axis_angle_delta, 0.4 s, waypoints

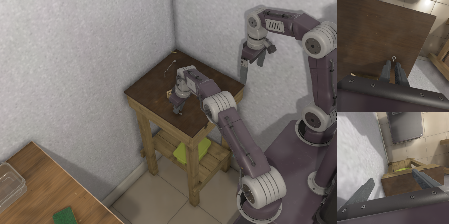R 385 -245 969, 0 0 -100, 0 100 0, 110. L 599 -20 785, 25 0 -97, 0 100 0, 14. Camera -143 733 2053, 47 -43 -77, -74 -66 -8

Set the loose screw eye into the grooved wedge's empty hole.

right position: 0.0 0.0 0.0; rotation: -0.63 -0.78 -0.04 0.1
left position: 0.1 0.0 -1.1
